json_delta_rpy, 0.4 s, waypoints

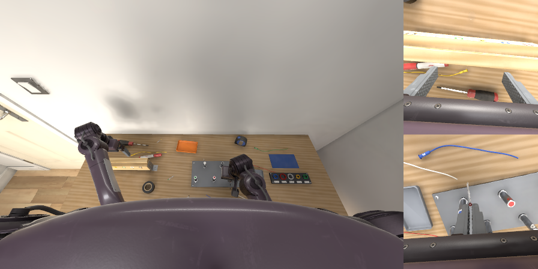R 294 -142 103, 0 -1 -100, 12 99 -1, 4. L 416 449 132, 0 0 -100, 0 100 0, 110. Base. Head 0 57. Camera 122 1 785, 54 0 -84, 0 -100 0

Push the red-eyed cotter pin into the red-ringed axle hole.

{"right": {"position": {"x": -47.1, "y": 73.2, "z": -0.2}, "rotation": {"roll": 0.6, "pitch": 0.1, "yaw": 43.3}, "grip": 0.00}, "left": {"position": {"x": 0.4, "y": 0.0, "z": -0.1}, "rotation": {"roll": 0.1, "pitch": 0.0, "yaw": 0.0}}, "base": {"forward": -0.1, "left": -0.1, "turn_left": 0.0}}
